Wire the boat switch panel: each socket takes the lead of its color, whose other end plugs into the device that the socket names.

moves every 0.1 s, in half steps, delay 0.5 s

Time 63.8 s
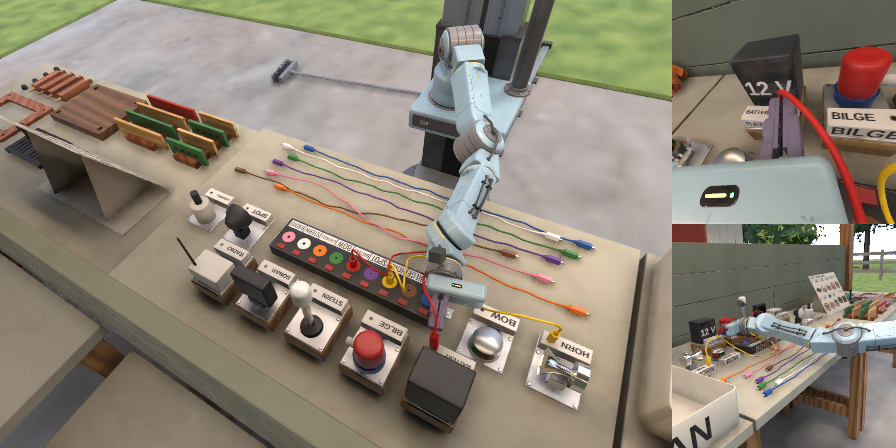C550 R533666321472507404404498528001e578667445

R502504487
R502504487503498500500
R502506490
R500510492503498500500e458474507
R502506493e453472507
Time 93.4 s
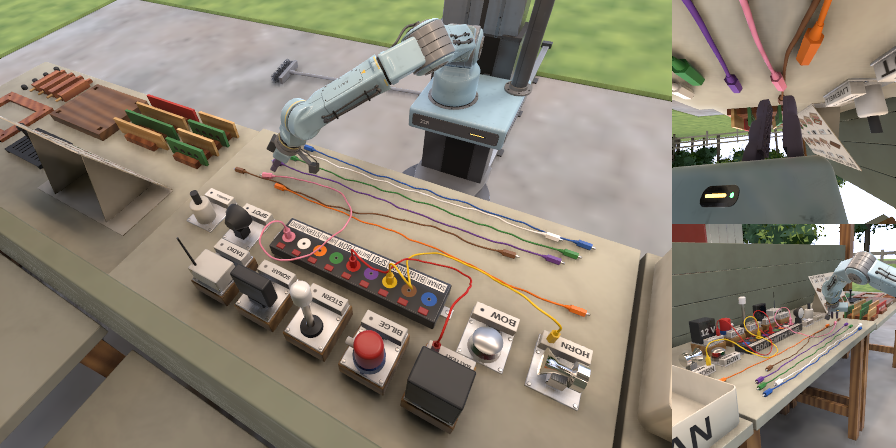C550 R442681450447584513481503402013e543609463

R499528501
R499524499
R500518500
R501510507
R502506509
R501508507
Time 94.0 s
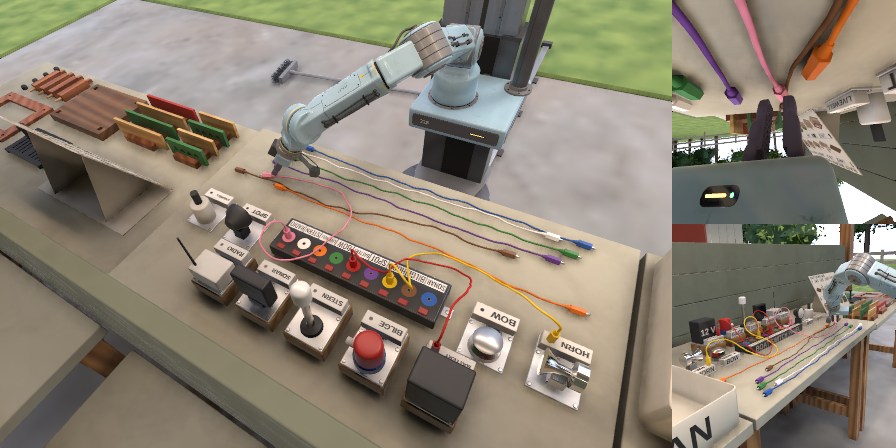C550 R441686451446584511483502401013e542610463

R500512503
R500510500
hold
hold
R500500500500498500486
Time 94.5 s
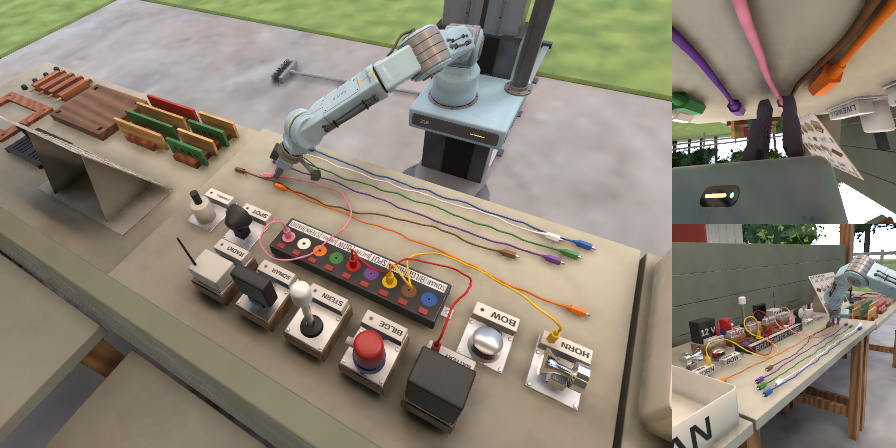C550 R442690452446584511483502401013e541612462

hold
hold
R500500500
hold
hold
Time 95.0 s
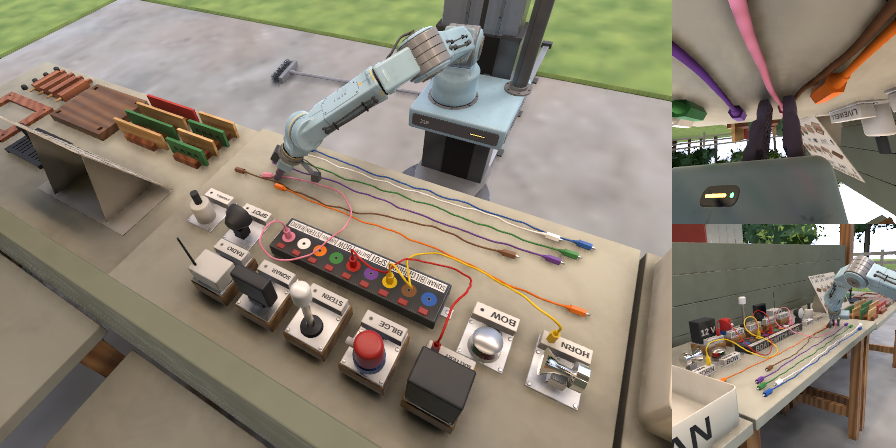C550 R442691452446584511483502401013e541613462

hold
hold
hold
R500480500500502500500
R500456497496506501500
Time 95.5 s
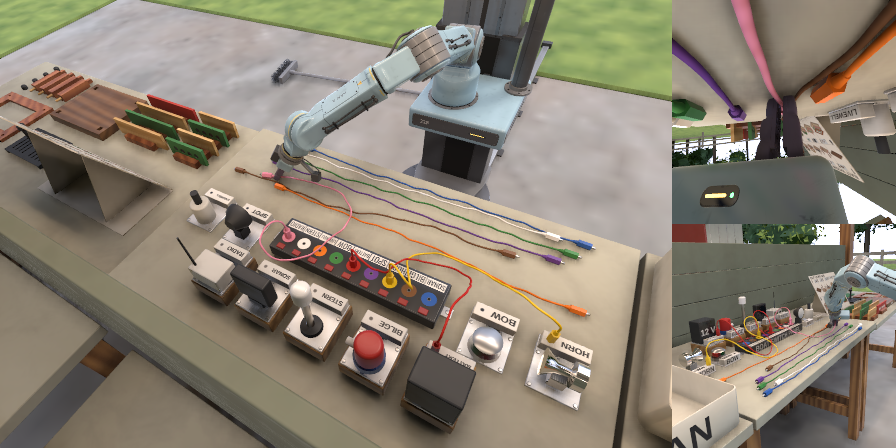C550 R441691452446584510484502401002e541613462

R499442496483518507500
R498444491469528514500
R497446487462532515500
R497446481459534515500
R494452476461532513500
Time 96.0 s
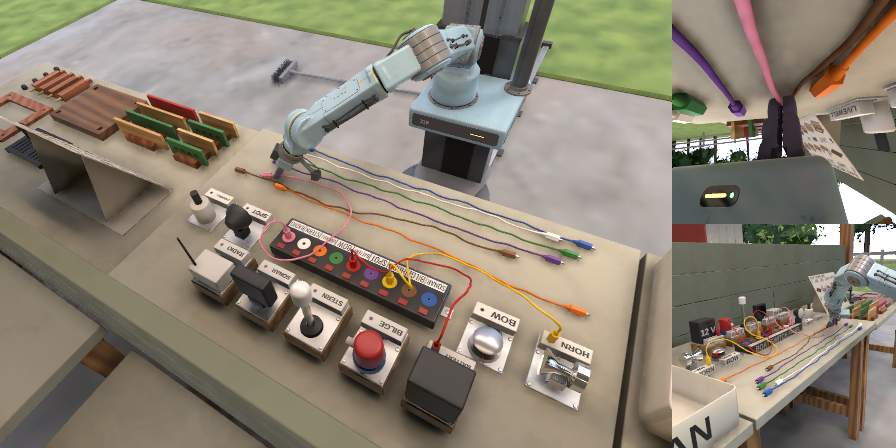C550 R442688452446583511483502402002e541612462

R495456467460532512500
R492460461457530512500
R491464460457528512500
R493468456455528510500
R493470453454528509500
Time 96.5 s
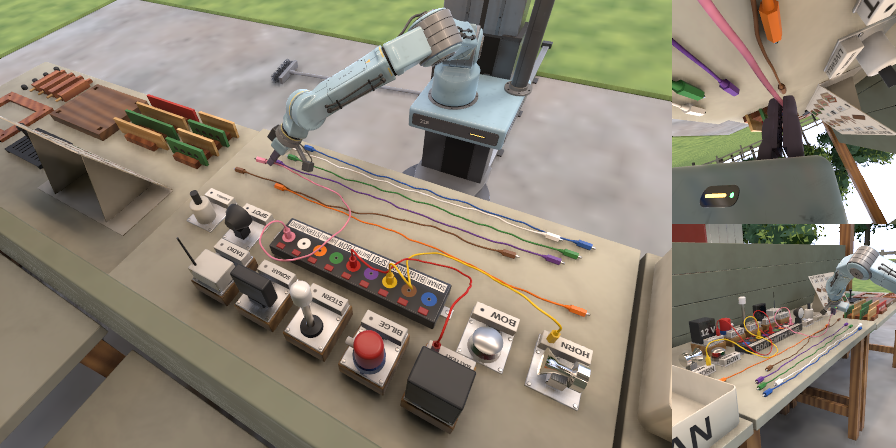C550 R441672448437578500457466416002e548604464

R490472453454526506500
R490472450454524506500
R492474451453522507500
R493474450452522506500
R492476451452522503500
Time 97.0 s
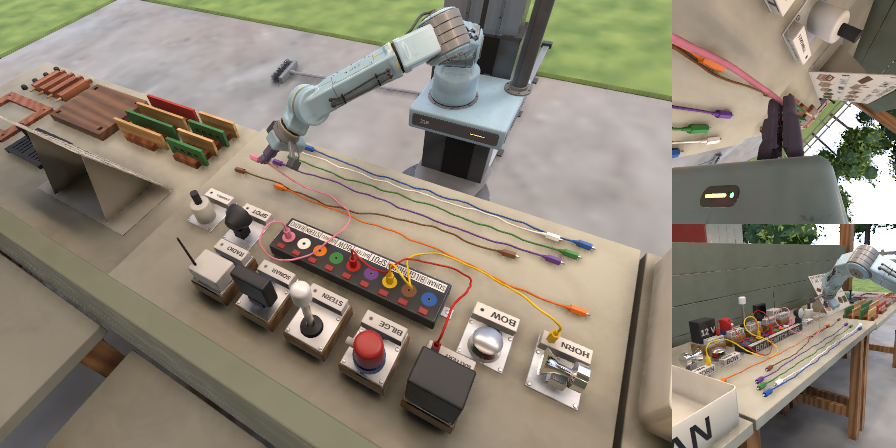C550 R439663437429570490444435448002e550603463

R492478449450520501500
R490480450450518501500
R490480450451516499500
R489482446449516497500
R488484447449514497500
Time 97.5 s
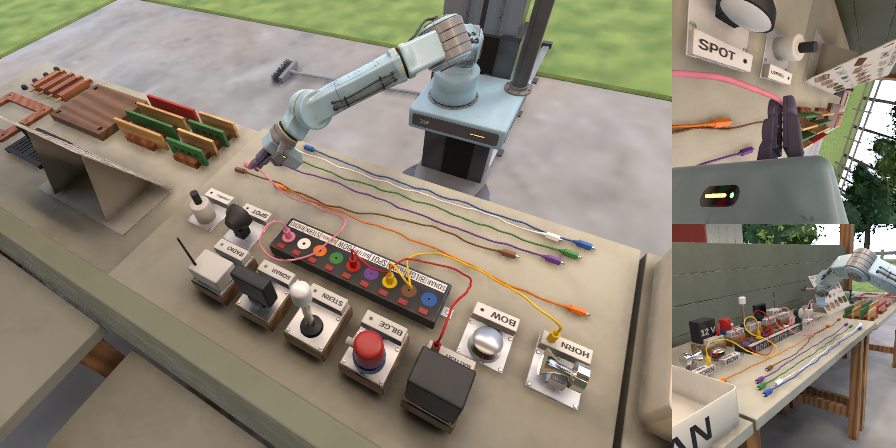C550 R437656422422557477441419499002e552607460

R488488447449514497500
R488488447448512496500
R488492444448510496500
R486494448448510493500
R485498447450508491500
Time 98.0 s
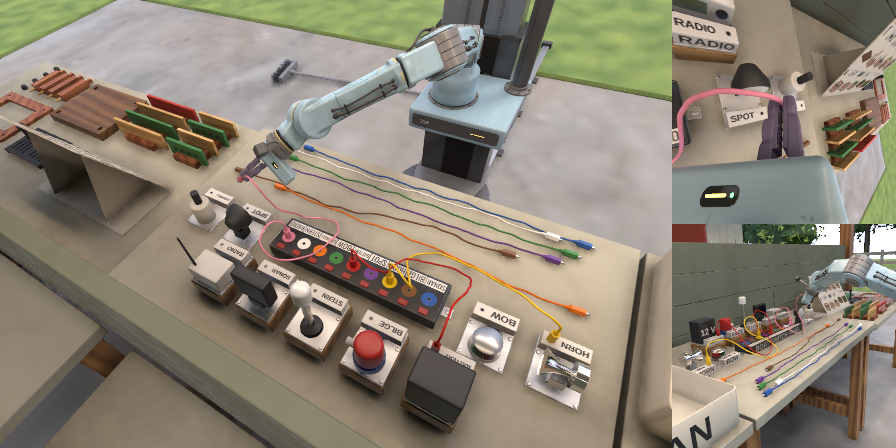C550 R434651408418545465443431545002e549612459

R485502447450508491500e471562491
R484504452454506490500e475568493
R487508455459504491500e472568496
R487510464466502492500e470570500
R488522468480500496500e467572505
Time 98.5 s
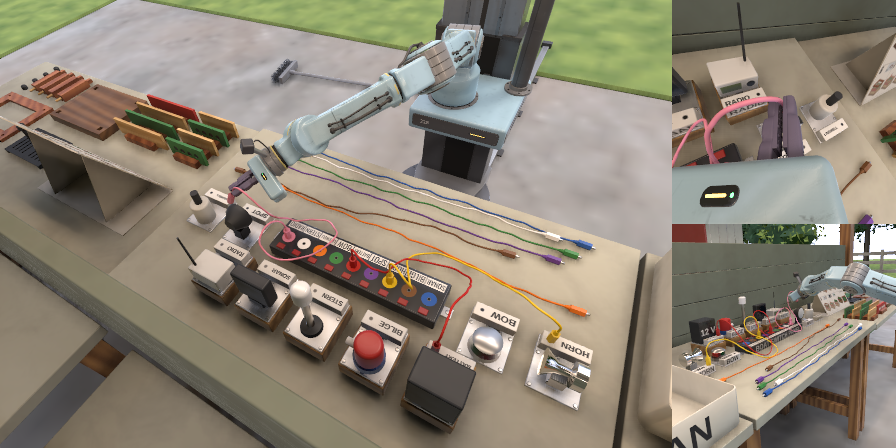C550 R431649395416532456446462575002e544618458

R489530472e462568512
R492530475e455558519
R494532481
R497532487
R499518493
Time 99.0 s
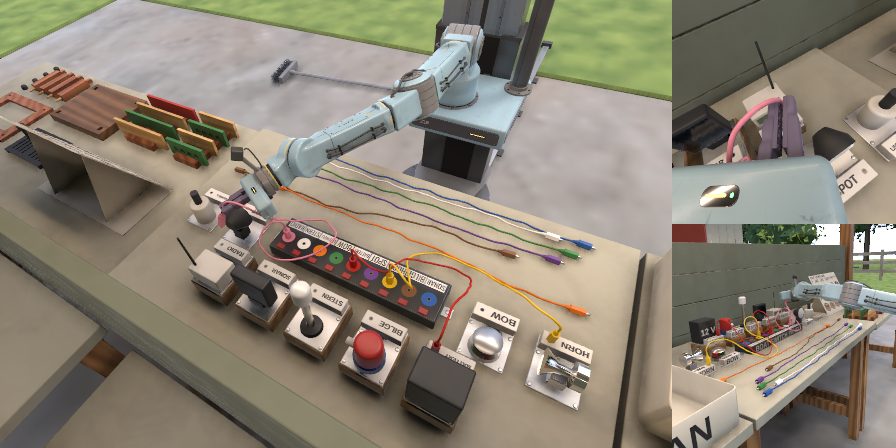C550 R427653383416522450448497585002e535639457

R499506499
hold
hold
R498500510
R496508520
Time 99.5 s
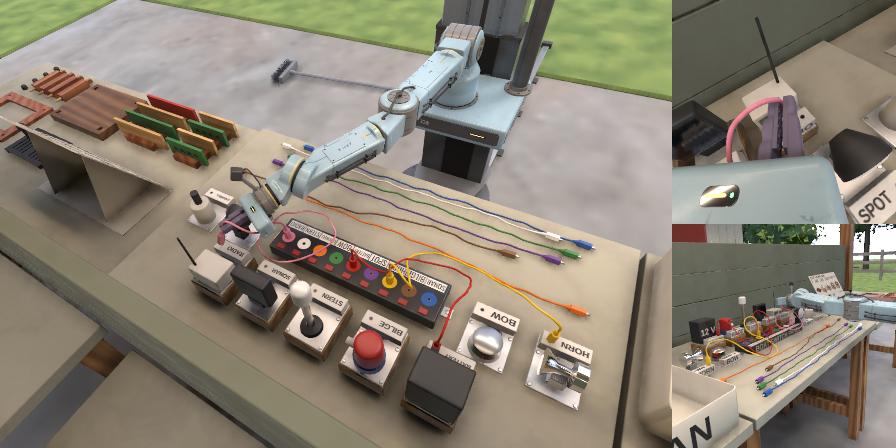C550 R426661379416522450448497585002e527650462

R496514520
R496514517
R498512510
R500512503
R499510501
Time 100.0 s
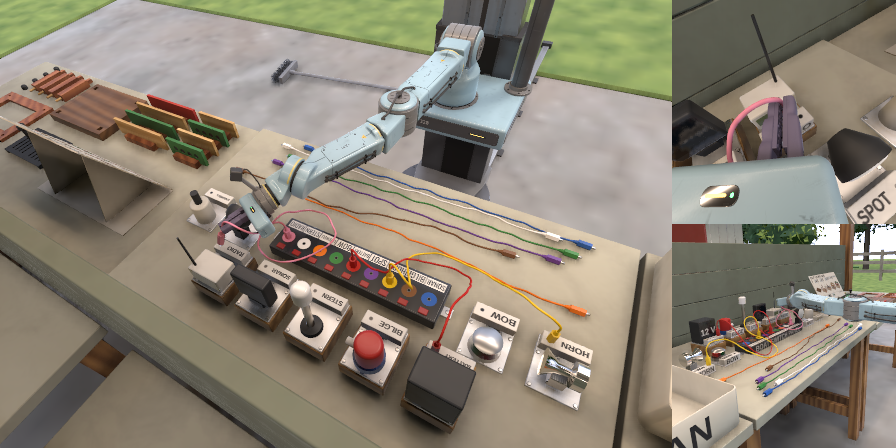C550 R426661380416522449448497585002e528650461

R500508500
hold
hold
hold
R500504500
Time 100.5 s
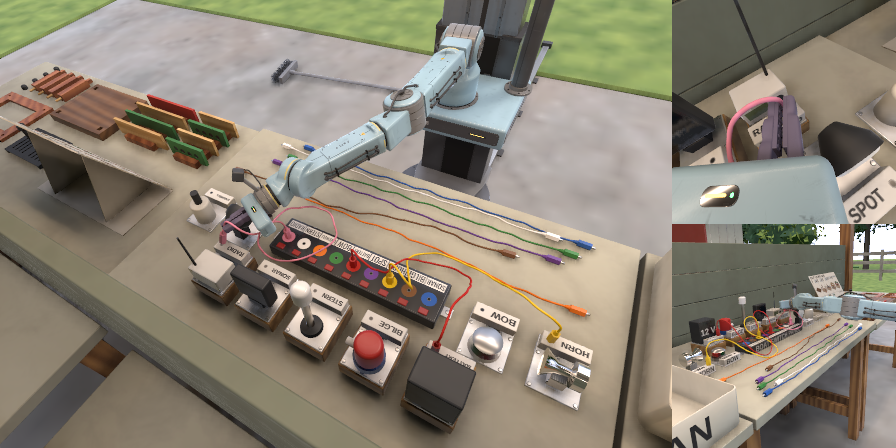C550 R425664383416522450448497585002e532648459

R497506500
R493504498
R489502497500498500500
R488502495500496500500
R488502495
R488502495501496499500
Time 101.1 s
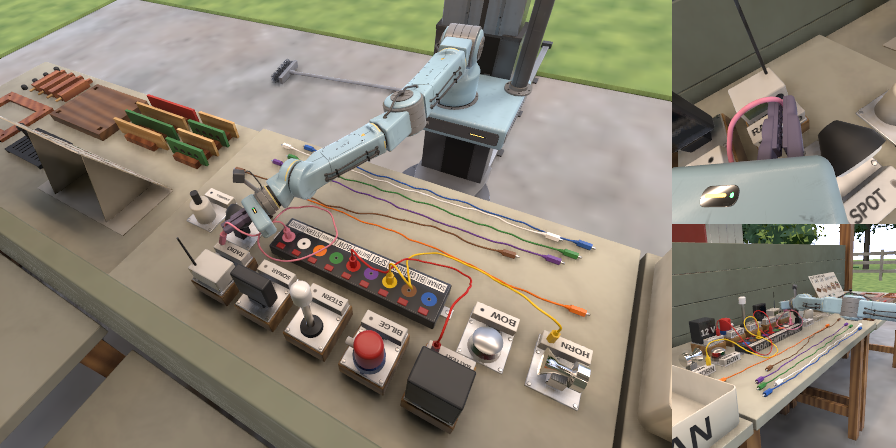C550 R425665383416521449448497585002e532649459

R489502497
R490500498500498500500
R493504498500498500500e464504529
R496506498e473504524
R497508500e485504513
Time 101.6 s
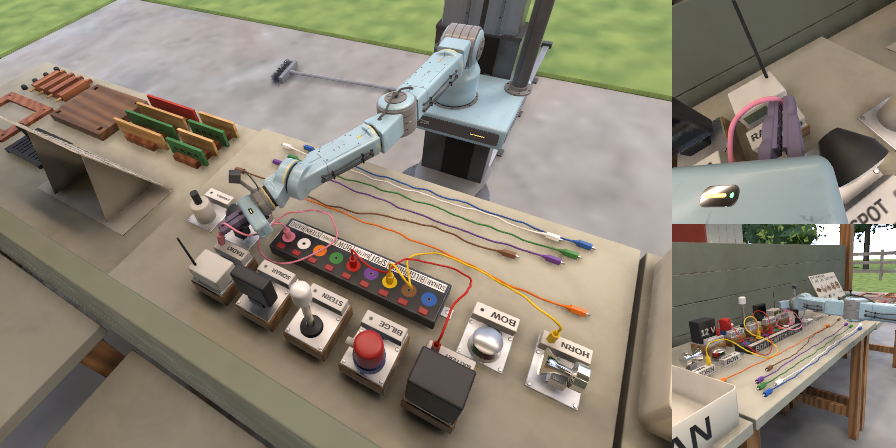C550 R423665382417521448446497584002e526651462

R499510499e496504504
Re499502501
hold
hold
R499514499
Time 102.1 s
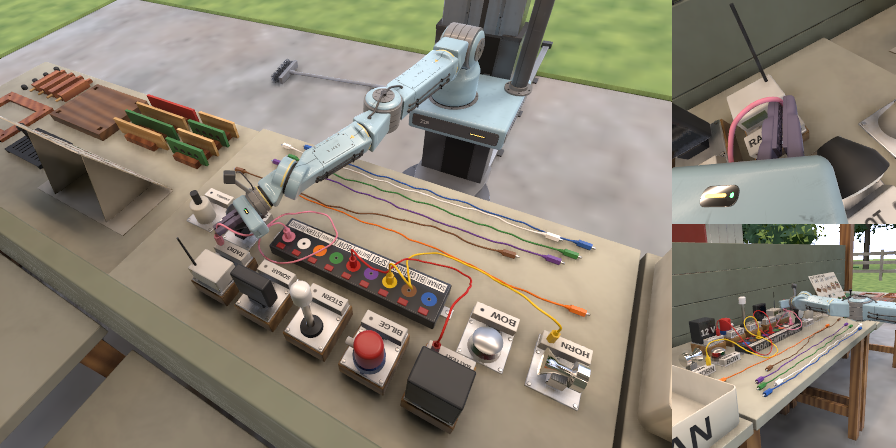C550 R421665381418522446445498583002e518652469

R499522499
R499526499e497510503
R499524499e499502501
Re497502503
hold
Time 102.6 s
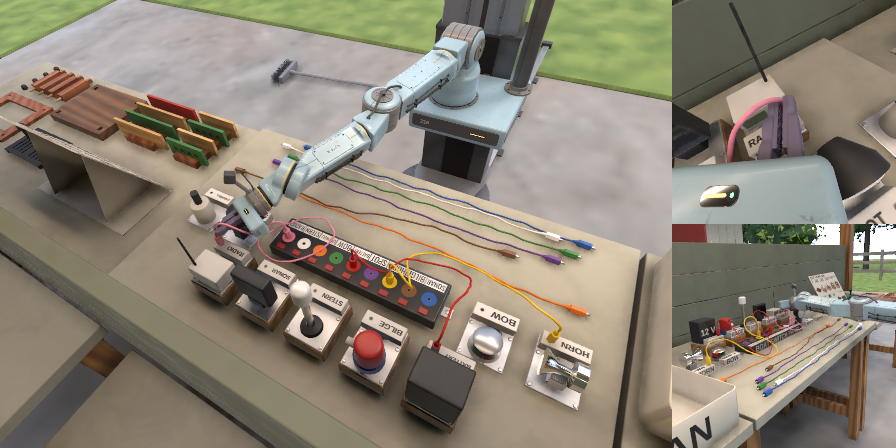C550 R421665381418521446445498583002e517652469

Re497506503
R499520499e499502501
Re499494501
hold
R499518499
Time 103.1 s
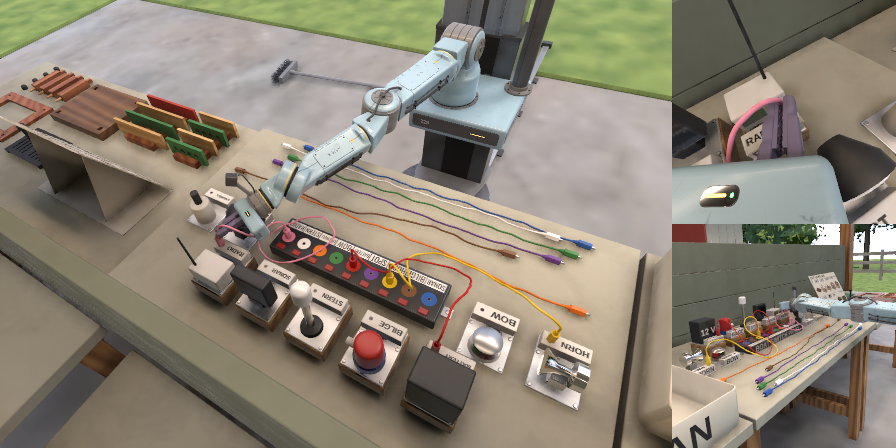C550 R421667381418520446445498583002e517654470

R500512500e512502489
R500508500e524496479
R501502501e527490476
R503496503501500499517
hold
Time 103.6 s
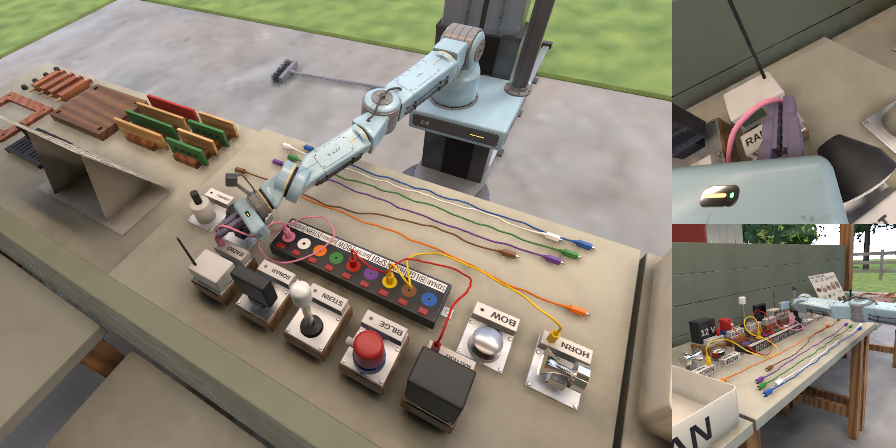C550 R421667381418520446445498583002e517654470

hold
hold
hold
hold
Re506506498
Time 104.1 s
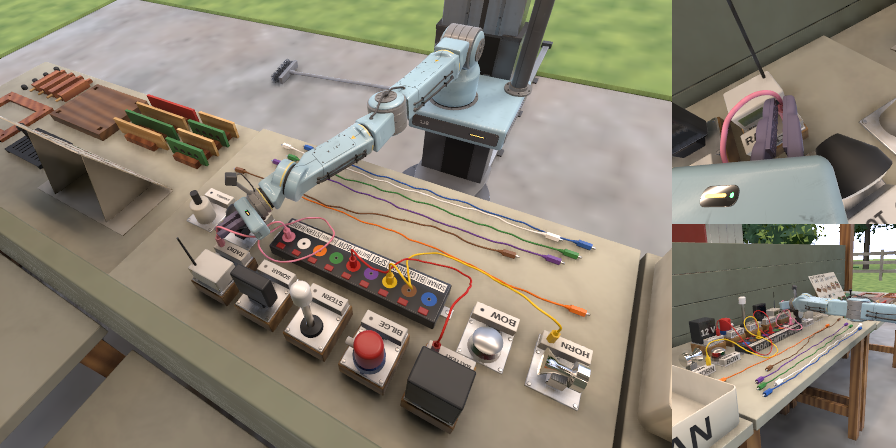C550 R421666382418522446445497583012e521652466

Re506508498
Re504510499
Re504508499
R500498500
Re504508499
Re504508499
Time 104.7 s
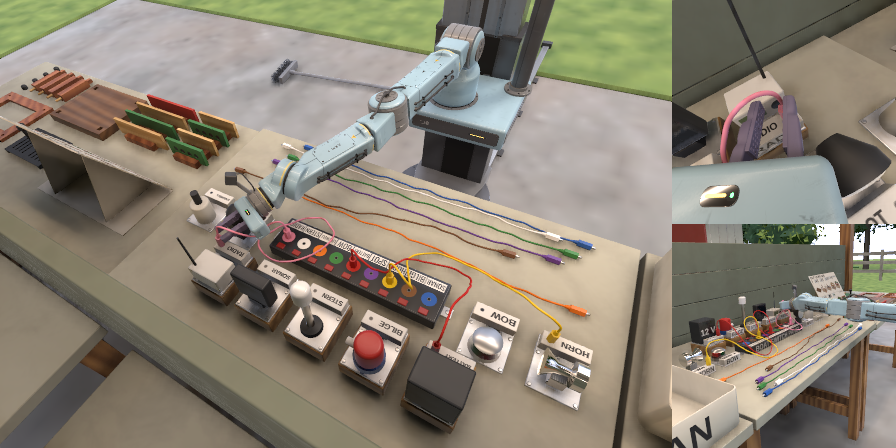C550 R421666382418522446445497583023e522652465

Re504510499
Re504510496
R505492503
R511492512e549480465
R516494521
R512488532
R515476532499500501500
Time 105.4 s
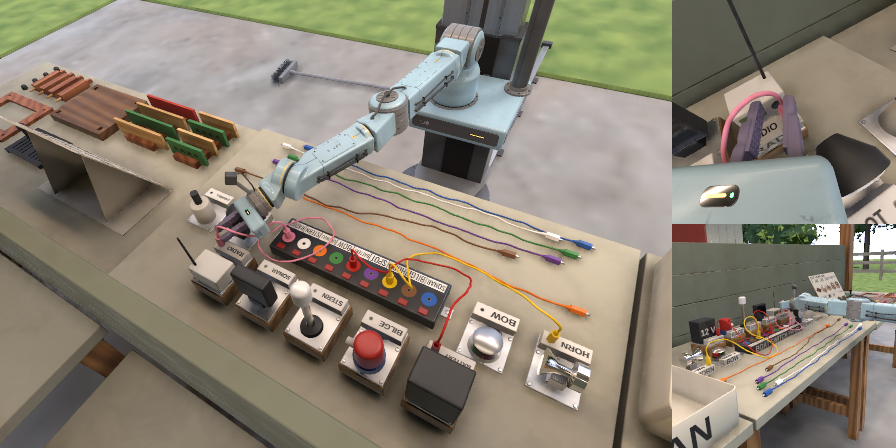C550 R421666382418522446445497583023e522652465

R514474525
R508482515
hold
hold
hold
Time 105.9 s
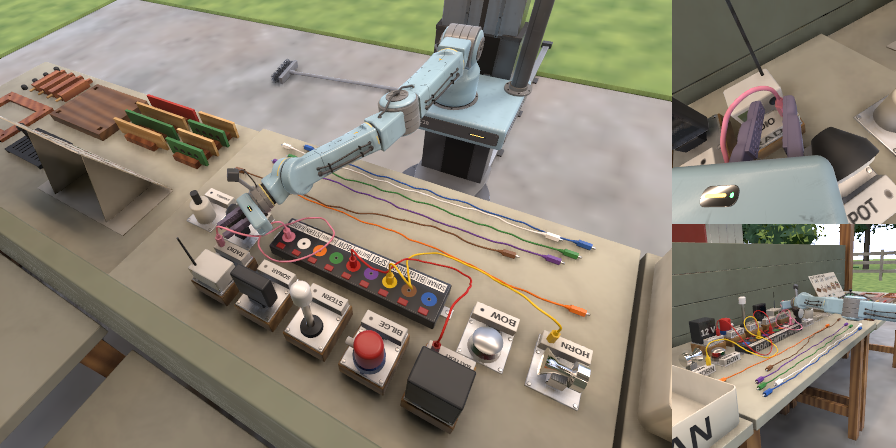C550 R423665385419523447445497583023e532648458

hold
R501500499
hold
hold
hold
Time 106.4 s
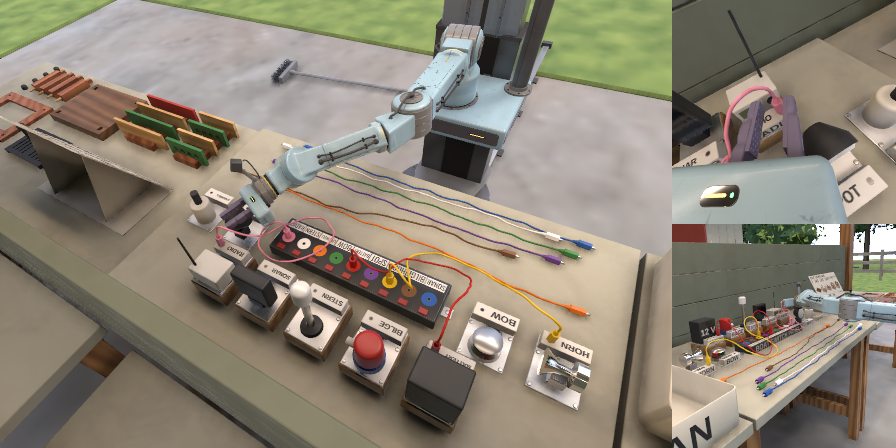C550 R424662387419521446444497583023e536648456

R499478517508500488500e500460503
R499454535516500475500e497422508
R501434552522500464500e490404522
R504436555525500459503
R522430561528500456500
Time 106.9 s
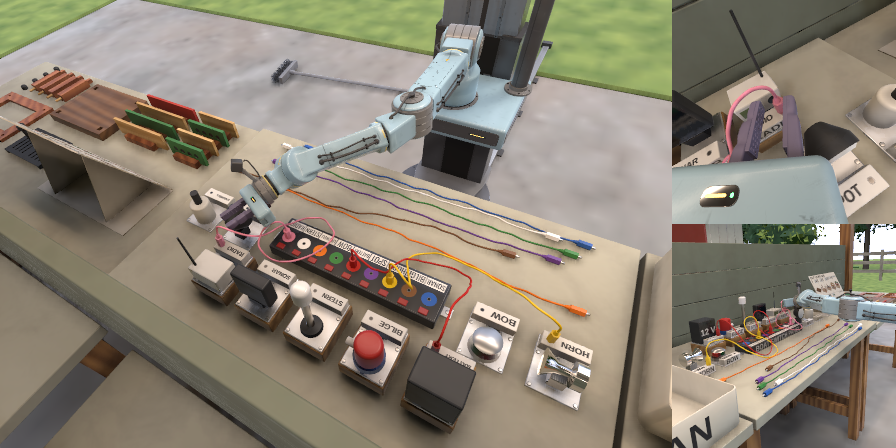C550 R425662387419521446444498583023e536648456

R546434561531502454500
R577458533524506455500
R598488499514512455500
R613508464505516461500
R615514449500518467500
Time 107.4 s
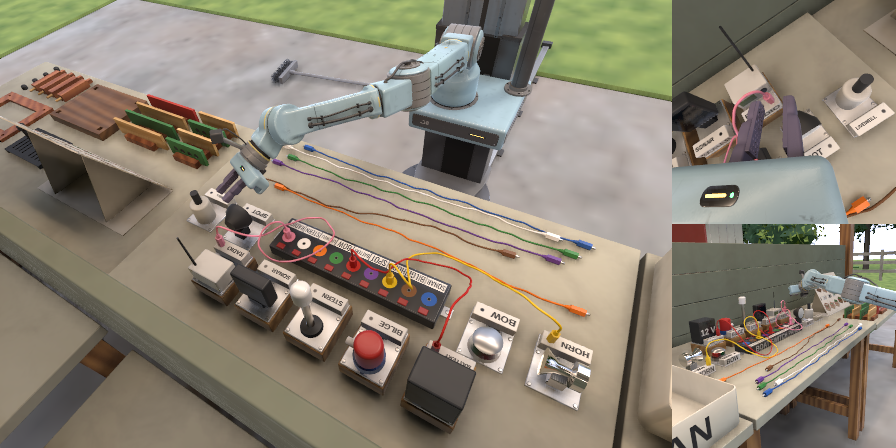C550 R425648398428551453444498583025e534630460

R621518443499520472500
R625518448497520473500
R625516453497520473500
R624516456497518473500
R627516456497518473500
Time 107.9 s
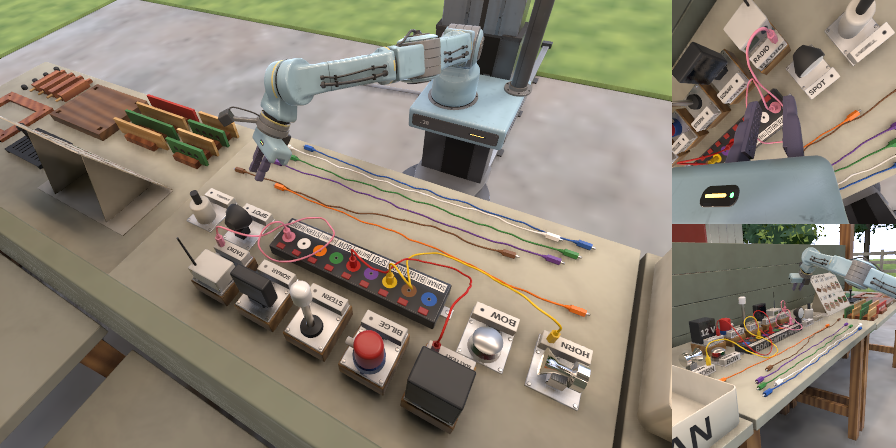C550 R448641401450581468453506588026e538615463

R624514456497518473500
R623514458497520473500
R623514458497520473500
R627514456497518473500
R626512458497518473500
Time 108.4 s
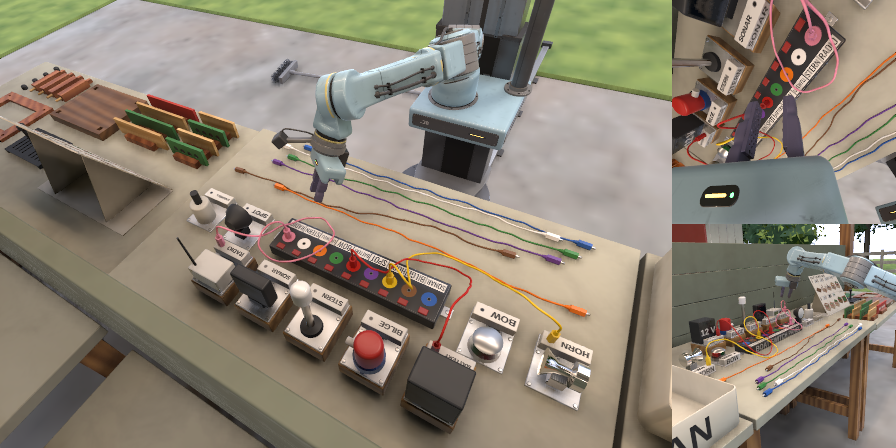C550 R482646388466590474473517595026e556612456

R626512458497520473500
R626512458497520473500
R624512456496518474500
R624510456496518474500
R627512459497520473500
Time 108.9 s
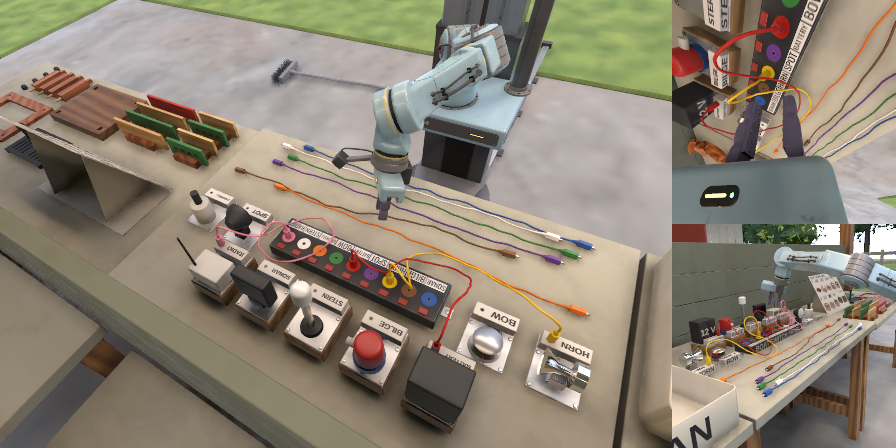C550 R515649377484596476495523597026e571610454

R625512463499520474500e540516494
R629512468497518473500e548514494
R629512471497518473500
R626510473497520473500
R629510474497520473500
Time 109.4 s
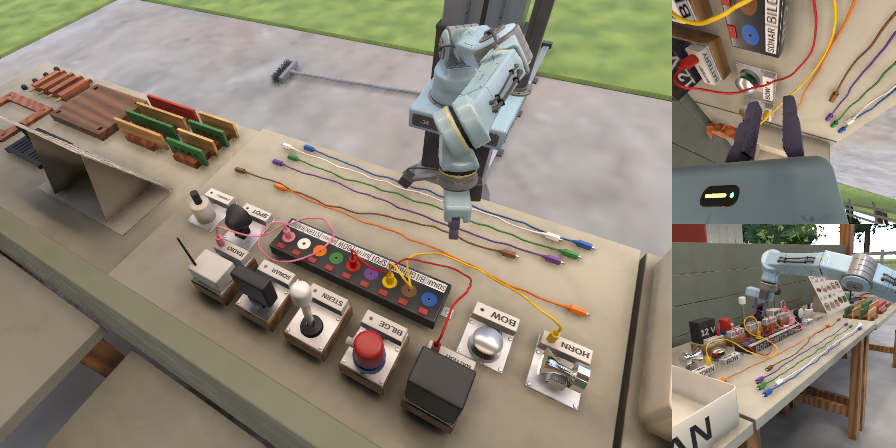C550 R552653365504597474522524595026e583611452

R625516469497520473500
R621524462496520471500
R595552456497518473500
R566580454497518476500
R531592462498514483500
